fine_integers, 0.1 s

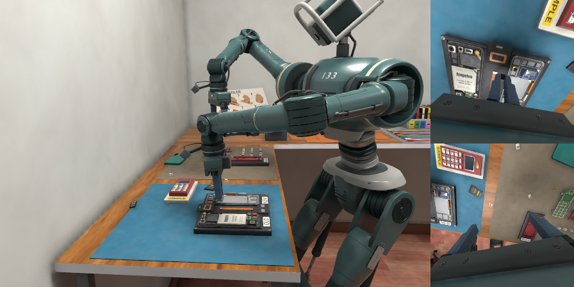R 362 -263 210, 1 0 -100, 0 -100 0, 110. L 471 34 58, -8 4 -100, -44 -90 0, 9. Base. Camera 756 898 429, -30 -92 -23, -95 32 -4
36246,-26274,21038,-31381,22,-116,11000,47057,3370,5834,-30401,7012,1315,899,0,0,0

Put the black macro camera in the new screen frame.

36247,-26262,21041,-31378,22,-118,11000,46108,1398,5101,-30434,6949,1321,731,-1,13,1
